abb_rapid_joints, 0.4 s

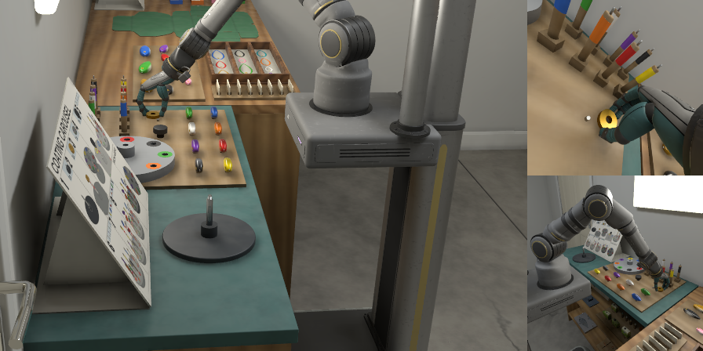R joints 57 47 26 104 55 -2 -84, 496 -241 21, 0 0 -100, 97 -26 0, 29, tips 13 18 104, 18 61 105, 3 58 105. Torso joints 582. Base. Camera 529 1759 785, -15 -89 -43, -99 14 5
MoveAbsJ [56.6,46.7,26.2,104.1,54.8,-2.4,-83.8], vmax, fine, tool0;
g_MoveTo 29.1;
Set_thumb [12.9,17.8,104.5];
Set_index [18.0,61.0,105.3];
Set_middle [3.3,57.9,105.0];
Set_torso [581.8];
Set_base [0.0,0.0,0.0];

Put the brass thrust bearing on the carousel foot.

MoveAbsJ [47.4,36.6,16.1,107.2,57.1,5.3,-79.2], vmax, fine, tool0;
g_MoveTo 14.1;
Set_thumb [13.2,22.8,103.6];
Set_index [17.6,55.5,104.0];
Set_middle [3.4,55.4,104.3];
Set_base [0.1,0.0,0.0];
